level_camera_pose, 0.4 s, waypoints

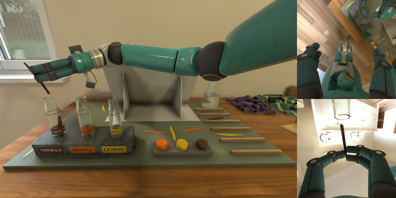R -293 49 302, -80 20 -57, 58 0 -82, 0, tips 0 -10 129, 12 7 130, -12 7 130. L -222 -136 153, -1 100 0, 70 0 72, 126, tips 0 75 145, 12 -74 147, -12 -74 147. Base. Head -46 21. Camera 293, 0 36 93, 100 0 0
R427512325420520443558500418000t500500500i500500500m500500500 L444466288499600500570500572126t500500500i500500500m500500500 B500500500 E500500

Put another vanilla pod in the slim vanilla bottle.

R426513325t500502499i500498499m500498500 L444466288500600500570500572126 B501500500 E501500
